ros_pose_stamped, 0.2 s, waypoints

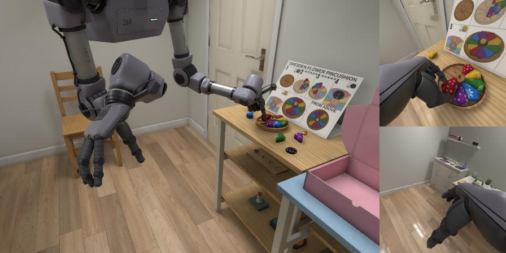R 340 -370 254, 34 -12 -93, -6 -99 10, 96, tips 15 -12 123, 26 105 124, 5 106 125, -16 106 122, -40 102 103. L 379 466 70, 36 16 -92, 57 -82 9, 15, tips 14 -25 124, 22 -65 125, 5 -45 63, -12 -43 56, -28 -40 51. Base. Camera 706 -634 566, -51 73 -45, 83 56 -1
right_pose: {position: {x: 0.3396, y: -0.3705, z: 0.2545}, orientation: {x: 0.983, y: -0.019, z: 0.173, w: 0.056}}
right_gripper: {position: 0.0960}
right_thumb: {thumb_x: 0.0150, thumb_y: -0.0120, thumb_z: 0.1231}
right_index: {index_x: 0.0259, index_y: 0.1054, index_z: 0.1244}
right_middle: {middle_x: 0.0050, middle_y: 0.1063, middle_z: 0.1253}
right_ring: {ring_x: -0.0161, ring_y: 0.1062, ring_z: 0.1217}
right_little: {little_x: -0.0397, little_y: 0.1020, little_z: 0.1032}
left_pose: {position: {x: 0.3792, y: 0.4660, z: 0.0698}, orientation: {x: -0.932, y: -0.300, z: -0.202, w: 0.019}}
left_gripper: {position: 0.0149}
left_thumb: {thumb_x: 0.0143, thumb_y: -0.0250, thumb_z: 0.1237}
left_index: {index_x: 0.0221, index_y: -0.0652, index_z: 0.1252}
left_middle: {middle_x: 0.0050, middle_y: -0.0446, middle_z: 0.0628}
left_ring: {ring_x: -0.0118, ring_y: -0.0430, ring_z: 0.0556}
left_little: {little_x: -0.0277, little_y: -0.0401, little_z: 0.0508}
base: {forward: 0.0000, left: 0.0000, turn_left: 0.000}

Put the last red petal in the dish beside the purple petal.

left_pose: {position: {x: 0.3801, y: 0.4656, z: 0.0585}, orientation: {x: -0.931, y: -0.304, z: -0.202, w: 0.020}}
left_gripper: {position: 0.0000}
left_thumb: {thumb_x: 0.0167, thumb_y: -0.0360, thumb_z: 0.1211}
left_index: {index_x: 0.0211, index_y: -0.0545, index_z: 0.1222}
left_middle: {middle_x: 0.0050, middle_y: -0.0446, middle_z: 0.0627}
left_ring: {ring_x: -0.0116, ring_y: -0.0423, ring_z: 0.0563}
left_little: {little_x: -0.0275, little_y: -0.0401, little_z: 0.0508}
base: {forward: -0.0001, left: -0.0001, turn_left: 0.000}
